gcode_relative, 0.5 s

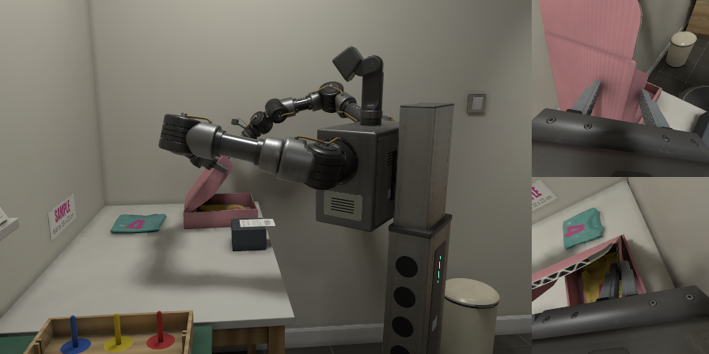R 733 -122 223, 54 46 -70, 59 -80 -8, 6. L 614 53 234, -2 -86 -50, -88 26 -40, 63. Base. Camera -487 1250 534, 58 -79 -21, -80 -59 0

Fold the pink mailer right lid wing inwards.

T1 G91 G1 X0.3 Y-6.2 Z-3.7 A-1.8 B-2.5 C4.8 S7.5
T2 G91 G1 X-2.6 Y-5.9 Z-4.7 A-2.0 B-1.1 C4.4 S62.9
